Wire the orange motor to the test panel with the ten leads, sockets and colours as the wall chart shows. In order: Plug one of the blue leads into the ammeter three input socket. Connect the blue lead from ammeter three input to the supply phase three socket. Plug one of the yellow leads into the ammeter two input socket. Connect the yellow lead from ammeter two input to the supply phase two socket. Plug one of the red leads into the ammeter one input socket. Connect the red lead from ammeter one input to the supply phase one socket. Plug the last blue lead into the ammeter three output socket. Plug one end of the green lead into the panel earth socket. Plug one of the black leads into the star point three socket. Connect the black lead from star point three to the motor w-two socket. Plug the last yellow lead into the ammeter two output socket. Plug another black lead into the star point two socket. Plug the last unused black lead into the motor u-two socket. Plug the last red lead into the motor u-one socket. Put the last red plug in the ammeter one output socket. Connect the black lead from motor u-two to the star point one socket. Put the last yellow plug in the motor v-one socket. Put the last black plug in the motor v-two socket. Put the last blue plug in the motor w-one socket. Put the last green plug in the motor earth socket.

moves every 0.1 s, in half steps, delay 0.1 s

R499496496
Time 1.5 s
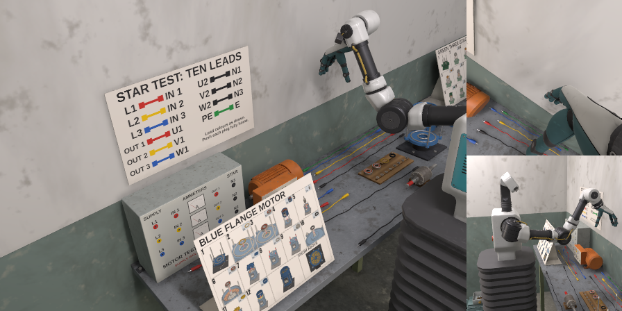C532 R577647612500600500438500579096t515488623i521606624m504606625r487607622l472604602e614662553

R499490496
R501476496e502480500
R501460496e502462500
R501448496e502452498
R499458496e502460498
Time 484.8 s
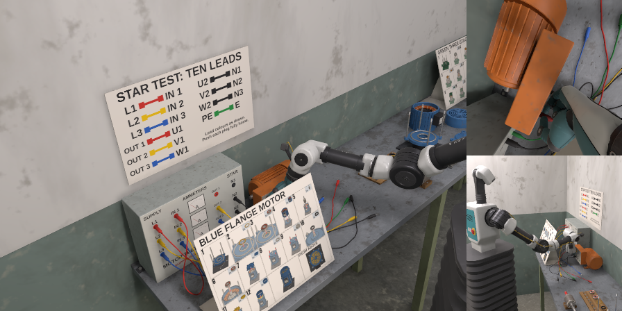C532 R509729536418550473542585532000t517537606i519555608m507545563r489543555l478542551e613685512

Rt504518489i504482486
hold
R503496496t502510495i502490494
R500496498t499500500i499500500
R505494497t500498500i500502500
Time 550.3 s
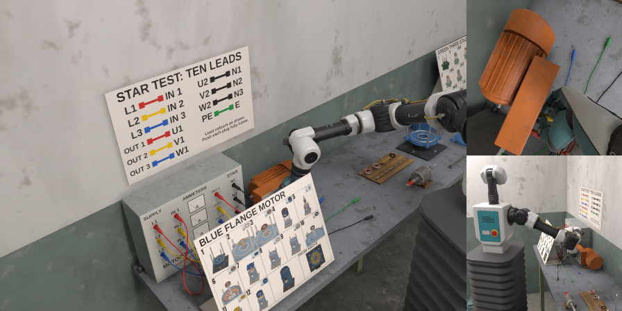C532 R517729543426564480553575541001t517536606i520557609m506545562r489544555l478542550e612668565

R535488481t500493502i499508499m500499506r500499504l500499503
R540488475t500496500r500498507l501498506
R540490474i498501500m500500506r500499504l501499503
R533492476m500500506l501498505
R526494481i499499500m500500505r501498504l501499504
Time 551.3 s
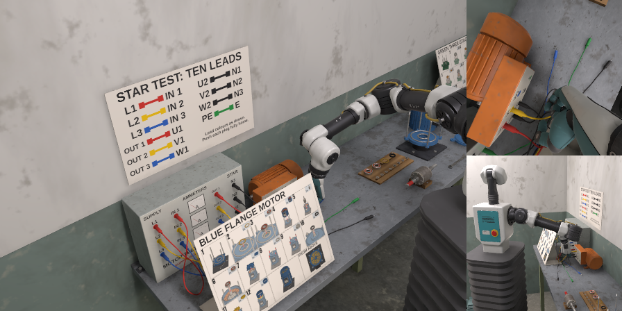C532 R530726535426564480553575541011t517529606i518565608m506544574r491540565l479539559e614654572

R500498498
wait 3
R508498500501506496500
R516500499500512490500
R529500500497520483500
R536502501496528479500
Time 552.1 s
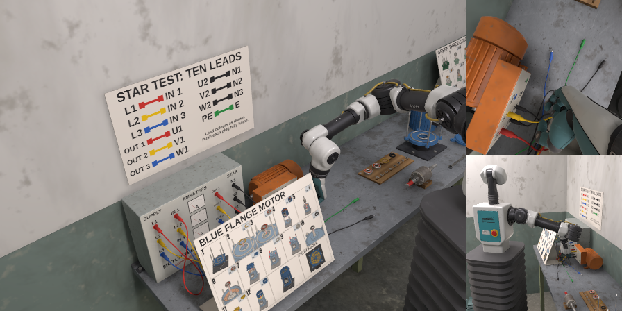C532 R532727535428567484558572537011t517529606i518565608m506544574r490540566l479539560e614654572

R540502502497532477500
R543504501497530477500
R543504501496530479500
R541504500496532479500
R541504500496532479500
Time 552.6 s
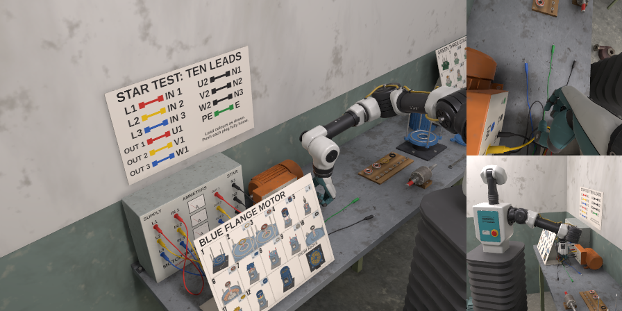C532 R544729537440580499579560516011t517529606i518565608m506544574r490540566l479539560e614656571

R543506499494532478500
R541508498496532479500
R541508498497532477500
R540508496496532479500
R542508496496534479500
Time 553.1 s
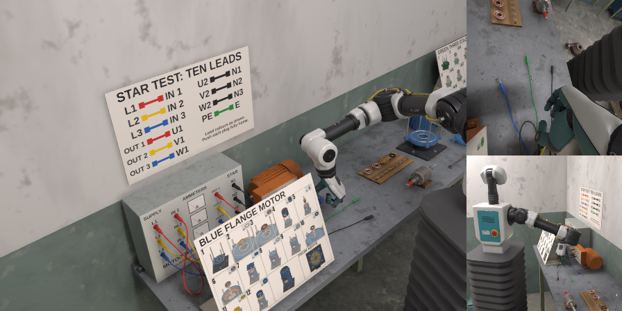C532 R555731537458590511590543489011t517529606i518565608m506544574r490540566l479539560e615660570

R540508496496534479500
R540508496496532479500
R540510496496532481500
R540510496498534481500
R538510495498534479500
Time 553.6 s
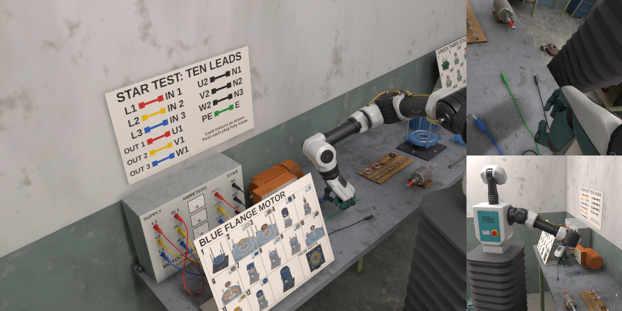C532 R567735537479596517588526461011t517529606i518565608m506544574r490540566l479539560e617662570

R536510495498532479500
R536512495498532481500
R536512493500534482500
R536512493500534482500
R536512495500534482500
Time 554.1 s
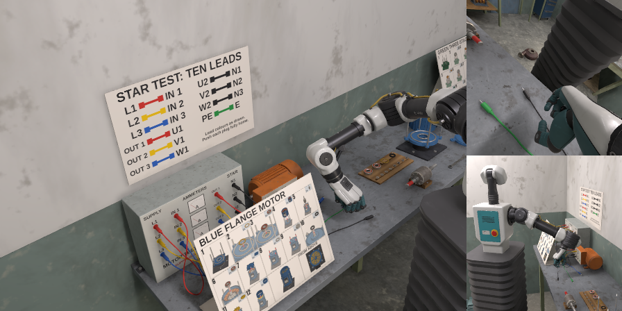C532 R577738536502598518575511435011t517529606i518565608m506544574r490540566l479539560e620664569

R534512495500534482500
R534514495500534482500
R531522496501530484500
R525528497503526486500
R517528497502516492500
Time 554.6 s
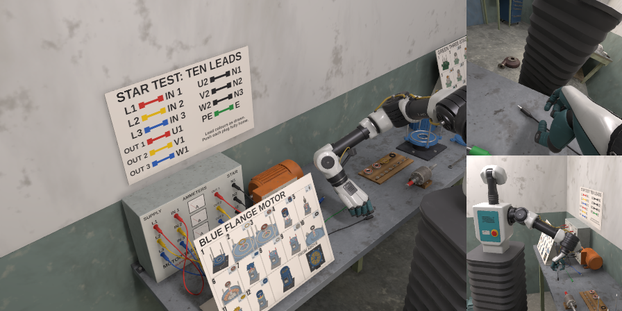C532 R587743535522596515554501416011t517529606i518565608m506544574r490540566l479539560e624665569

R507522497501506496500
R501510496
R499502496500500500500
hold
hold
hold
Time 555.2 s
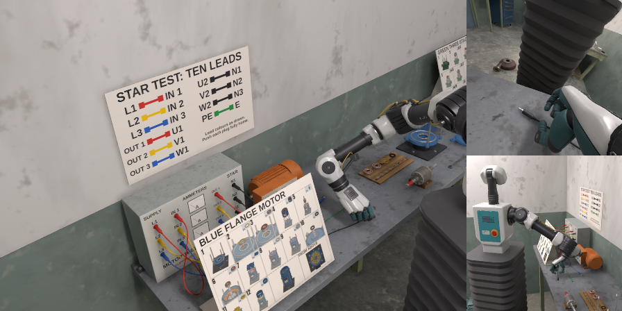C532 R588747535526596514550500413011t517529606i518565608m506544574r490540566l479539560e627671567

R513500507500504500500
R526506513500506500500
R533516519502506500500
R529524516502506500500
R518526510
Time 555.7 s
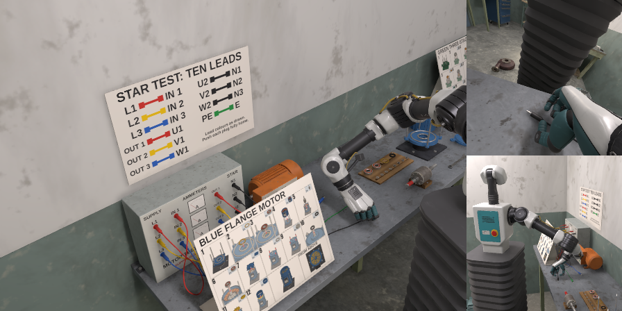C532 R593750538526596514547500412011t517529606i518565608m506544574r490540566l479539560e628666569

R506524501
R500516498
R498508498500500500500
R498504498
Rt500500501
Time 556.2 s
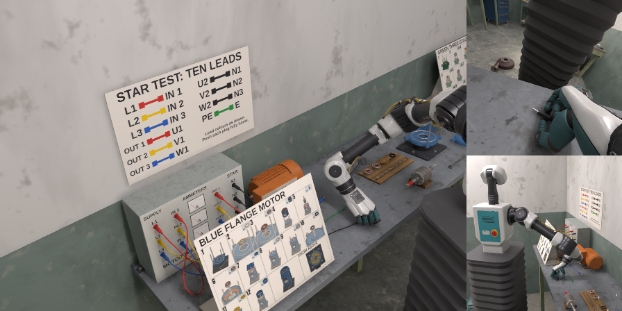C532 R595755539526596513545500411011t517528606i518565608m506544574r490540566l479539560e631670568

hold
Rt500504501i500495500
Rt500505500
hold
Ri500495500
R500500498
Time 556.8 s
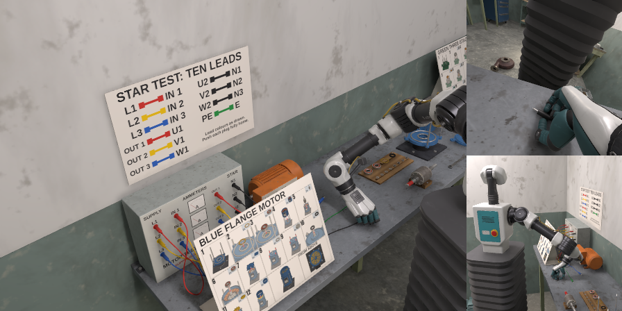C532 R595755539526596513545500411005t518532606i518560607m506544574r490540566l479539560e631670568

Rt499502501i500496501
Rt499502501i500496501
Rt500499500i500499500
Rt501506497i502493496m500500499r500501499l500500499
Rt502513492i503487491m500500497r500500497l501500497
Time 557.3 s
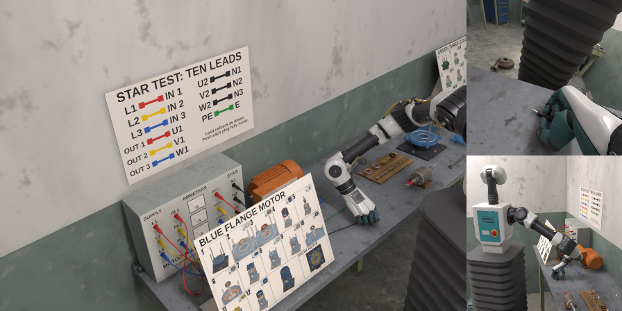C532 R595755539526596513545500411001t518534606i518556608m507544574r490540566l479539560e631670568

Rt502519489i503483488
Rt502517490m500500497r500500497
Rt502519490i504483489m500500497r500500497l501500497
Ri503482489m500500497
Rt502518489m500500497r500500497
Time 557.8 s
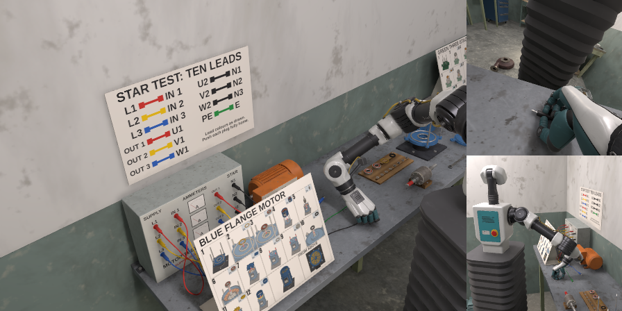C532 R595755539526596513545500411000t518536605i519555607m507544570r491540562l479539556e631670568

Ri504482488m500500497r499500497l500500498
R498496498
R498490500m500500497r500501498l500501498
R496480499500498502500t502517490i503484489m500500497r500501498
R492470498499494504500t502513493i503488492l500501498
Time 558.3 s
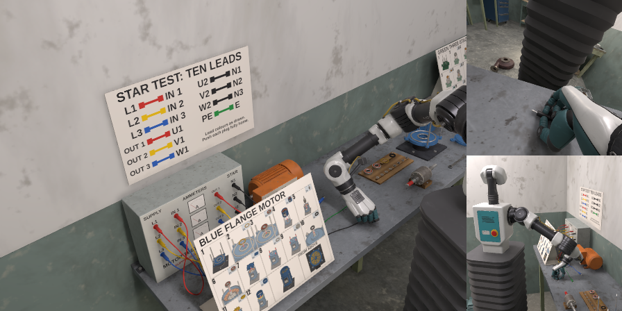C532 R595755539526596513546500411000t518536606i519555608m507544566r490540558l479539553e631669568

R486466497501486506500t501508496i502492495m500501497r499501498
R474470497500476510500m500501498l500501499
R468474497499468514500m500501499r500502499
R464476499499466516500l500501500
R462478498501466516500
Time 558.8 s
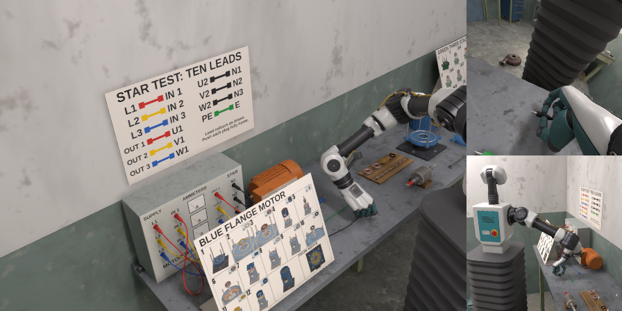C532 R590748539516597516559504419000t518536606i521555608m507545562r490541556l478541551e626662571

R462480498501466516500
R462480498503466517500
R462480498503468517500
R462480498502468519500
R460482498502466519500
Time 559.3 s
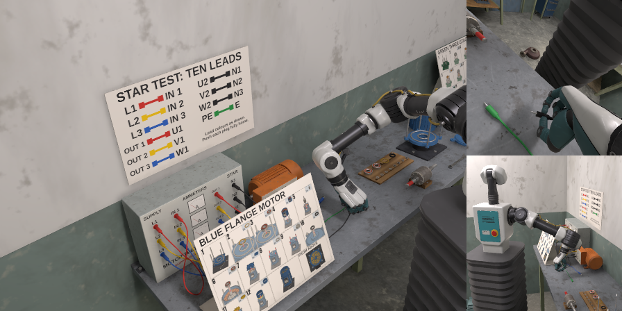C532 R579743540496598519579515441000t518536606i521555608m507545562r490542556l478542551e622661571

R460482498504466519500
R460484498504468519500
R460484498504468519500
R460486496504468519500
R462488496504468521500t502508495r499501500
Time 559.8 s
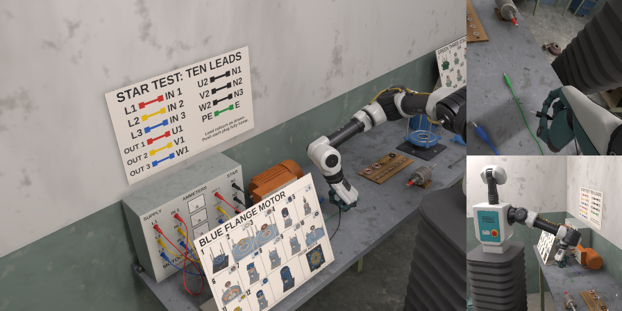C532 R568739540473595517589531467000t518536606i521555608m507545562r490542556l478542551e619659571

R460490498504468521500
R460492498504468521500
R460492496503470523500
R462496496503470523500
R462498494503470523500
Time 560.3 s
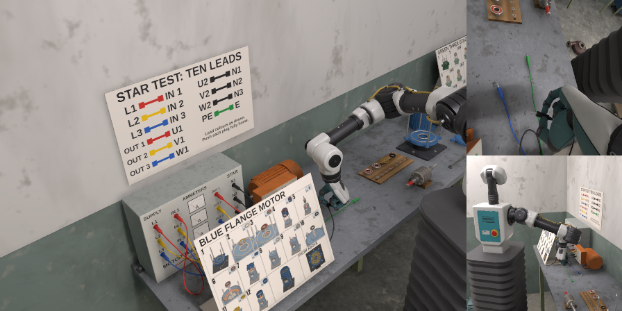C532 R557737539452587509587549494000t518535606i521555608m507545562r490543556l478542551e617657571

R462502494501470523500
R462504494501470525500t503509496
R462508494501472527500t503510495i499491494
R462510494501472527500t503512494i500489493m500500501
R464510495501474527500t502510495i500491495
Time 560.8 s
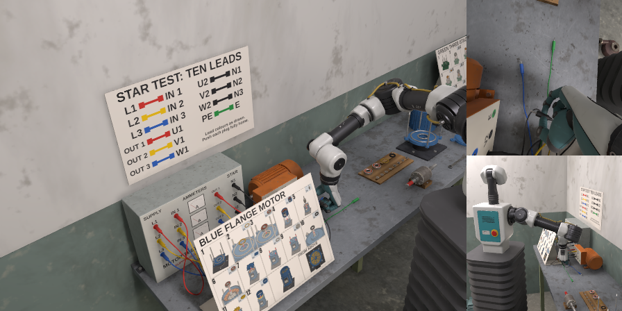C532 R546738538433574495573566517000t519536606i520555608m507545562r490543556l478542551e617654572

R465512493501474527500t502512494i502490494
R469512494499476526500t502514492i503488492
R473510494499478524500t502516491i503486491
R478506496500482518500t503517490i503484489
R486504497500488512500t502517490i503485490
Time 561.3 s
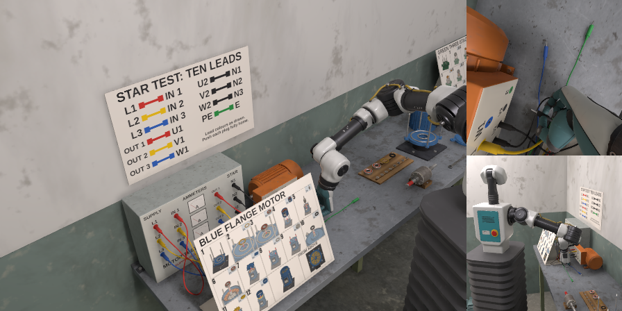C532 R537741537421557479550581531000t519536606i519555608m507545563r490543556l478542551e619656572

R495502497498494508500t502515491i503487491m500500499
R498498498t502510494i502491494r500501499l500501499
Rt501508496i501492496
hold
hold
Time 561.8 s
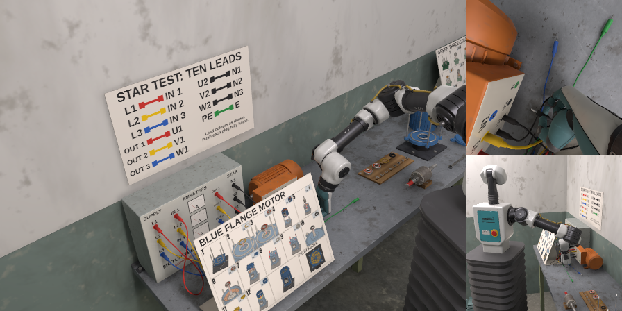C532 R535742536419552474543584533000t520536606i519555608m507545562r490544555l478542550e620656572

hold
R488498510509498496500
R475496521516496491500
R473496523517496489500
R478496520514496491500
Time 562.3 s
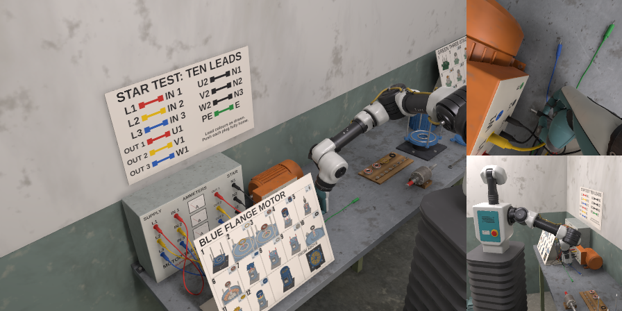C532 R532742539421556475545581538000t519536606i519555608m507545562r490544555l478543550e620660571

R483498515511496494500
R487498512507498495500
R490496508505498497500
R493496505504500499500
hold
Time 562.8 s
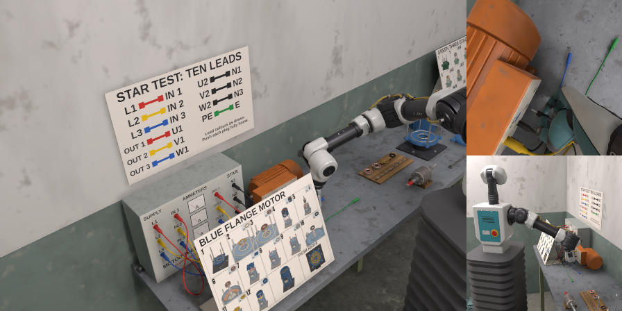C532 R528742543425562478548575546000t519536606i519555608m507545562r490544555l478543550e619665568

hold
hold
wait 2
R500496500
R500496502
R499496506
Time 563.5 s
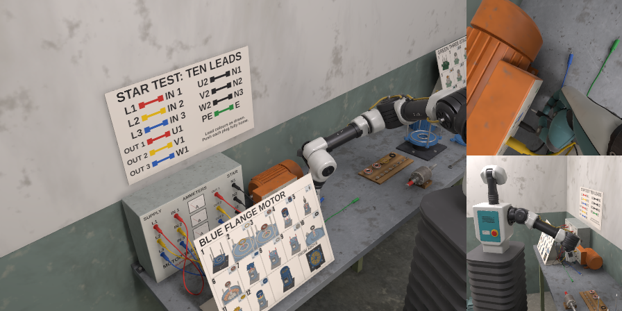C532 R528742544425562479548574547000t519536606i519555608m507545562r490544555l478543550e619666568

R497496505
R495498505
R493498505
R495496505500500498500
R497494505
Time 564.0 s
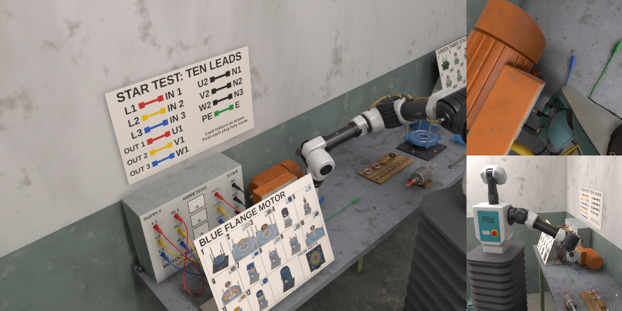C532 R527742546425563479548574547000t519536606i519555608m507545562r490544555l478543550e618666568

R497494504498500500500t500508496i502492495m500500501l501499501
R497496504t501510495i503490493r500500501
Rt501512493i503488491
Rt501513492i501484488
Rt502515491i498482485
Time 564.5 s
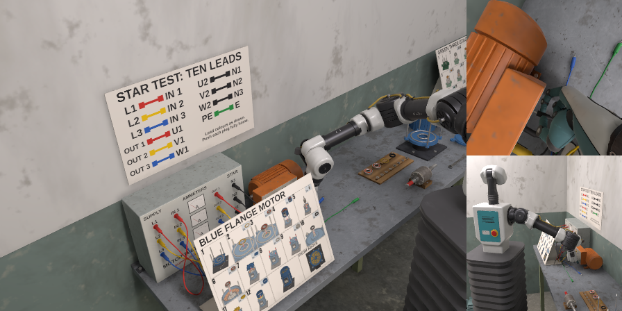C532 R527741547425563478549574546000t518537605i522556609m507545563r490544556l478542551e618665568

R498496498t503514493i502483488r500500499
Rt503510495i502488492m500500499l500501499
Rt503508497i502490494
Rt503510495i502488492
Rt503512494i502485490
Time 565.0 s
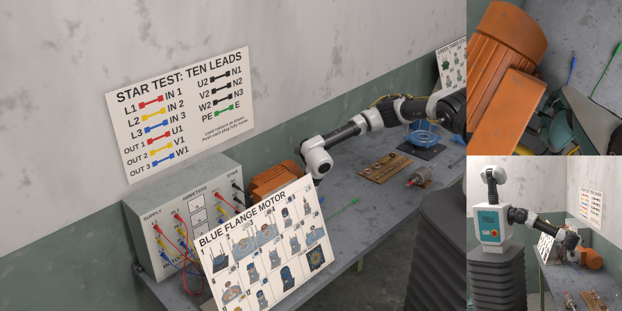C532 R526741547425563478549574546000t518536605i520556608m507545562r490543555l478542550e618665568

Rt503511494i502486490
Rt503507497i502491494
Rt503509496i503489493
R498496500t503512494i503486491l500499501
R495496505t503514492i503485489
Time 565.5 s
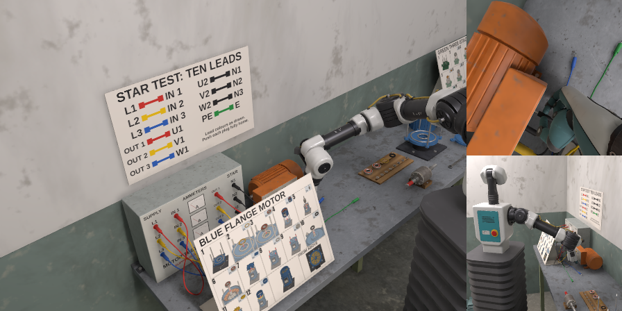C532 R526741547425563478549574546000t518536606i519555608m507545562r490543555l478543550e618665568

R490496508500502498500t503512494i503487491
R487494512t503514492i503485489
R487494514498502498500t504516491i504483487
R485494515498504500500t504518490i504481486m500500501
R485492515498504500500
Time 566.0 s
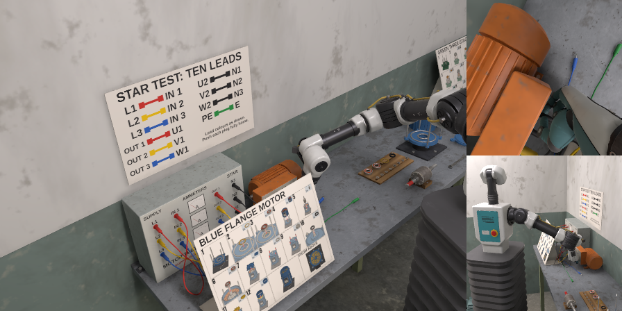C532 R525741548426564478551574544000t517536605i519555608m507545562r490543555l478542551e617666568

R485494515498502498500t503518489
R485494515500502498500t504518488
R487494512
hold
hold
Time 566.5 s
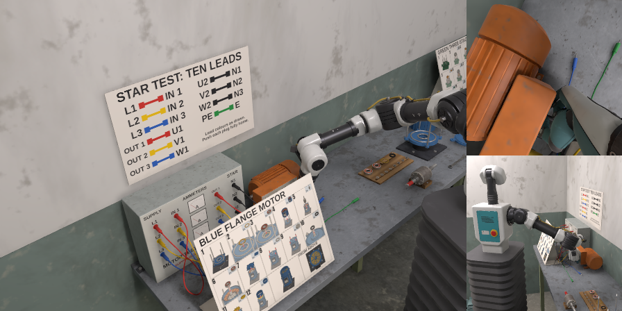C532 R524741549426565479553574541000t514537605i519556609m507545563r490543555l478542551e617667567

R498496500
R506498493
R506498491
hold
Rt503514491i503485489m500500499
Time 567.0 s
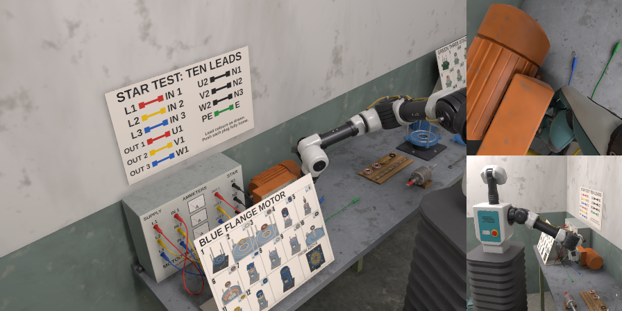C532 R525741549426564480553574542000t516537606i519555608m507545563r490543555l478542551e617666568

Rt502510494i502489492l501501499
Rt502507495i502491494
Rt502509494i502489493
Rt502511493i501487491
R503494496t502515491i502485489l500499501
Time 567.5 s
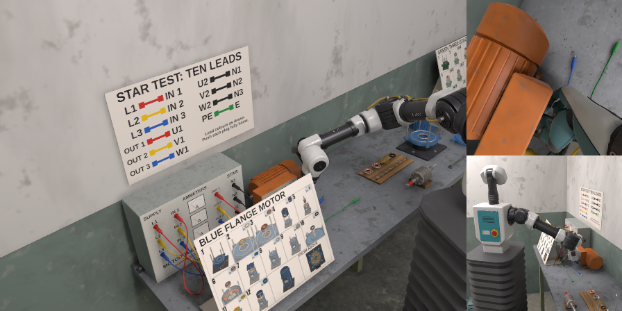C532 R525741548426564479553574542000t517536605i519555608m507545562r490543555l478543550e617666568

R503496495t502511494i503489493
R503496495t501509495i502491494
Rt502511494i503489493
Rt502513492i503487491
Rt502515491i503485490
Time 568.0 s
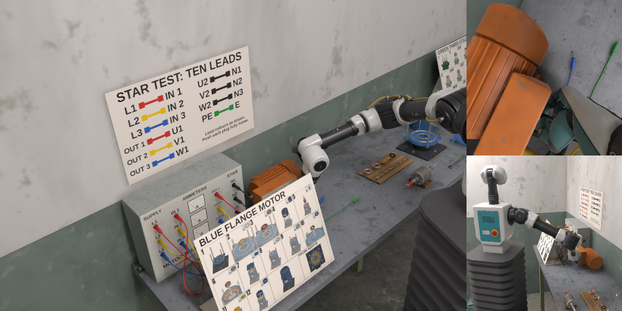C532 R525741548426564480553574542000t517536606i519555608m507545562r490543555l478542551e617666568

Rt502517490i504484488m500500501
Rt502519488i504482486
hold
Rt502514491i503486490
R500498498t501505497i501495497
